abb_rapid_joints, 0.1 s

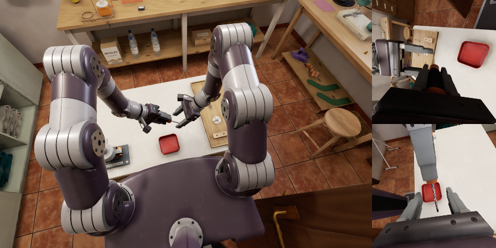R joints 4 47 16 112 79 42 7, 393 -65 231, -1 66 -75, 100 2 1, 60. L joints -8 42 19 111 89 43 -78, 393 -12 257, 0 -69 -73, 0 73 -69, 30. Torso joints 914. Base. Head -13 63. Camera 5 -14 950, 44 -11 -89, -23 -97 0
T_ROB_R: MoveAbsJ [4.1,47.2,16.0,111.6,79.5,42.0,6.9], vmax, fine, tool0;
T_ROB_R: g_MoveTo 60.1;
T_ROB_L: MoveAbsJ [-8.3,41.6,19.3,110.7,89.4,42.8,-78.0], vmax, fine, tool0;
T_ROB_L: g_MoveTo 30.2;
Set_torso [914.3];
Set_base [0.0,0.0,0.0];
Set_head [-13.5,62.9];

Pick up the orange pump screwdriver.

T_ROB_R: MoveAbsJ [8.5,43.4,15.3,113.5,70.7,38.9,2.9], vmax, fine, tool0;
T_ROB_R: g_MoveTo 64.9;
T_ROB_L: MoveAbsJ [-8.2,40.7,19.4,111.6,89.2,42.1,-78.0], vmax, fine, tool0;
T_ROB_L: g_MoveTo 0.0;
